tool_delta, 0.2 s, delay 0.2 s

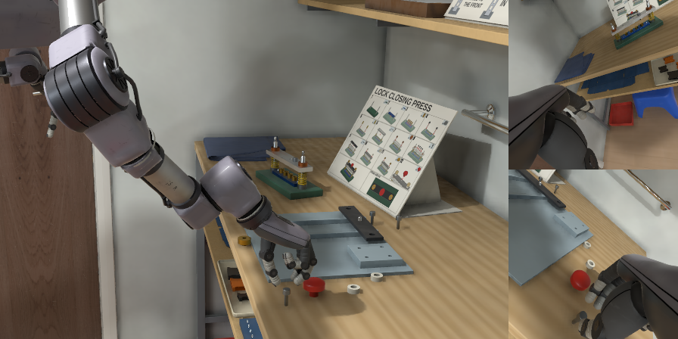R 64 532 1185, 4 100 1, 95 -4 30, 22, tips 15 29 125, 22 66 125, 5 65 125, -11 40 66, -27 38 59. L -486 415 1855, 0 100 0, -72 0 -69, 96, tips 15 12 123, 26 -105 124, 5 -106 125, -16 -106 122, -40 -102 103. Base. Camera 589, 0 27 96, 100 -1 0

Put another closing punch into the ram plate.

R501500517500500500493t500505500i500496500m500495500r500500500l500500500 L500500500t500500500 B500500500
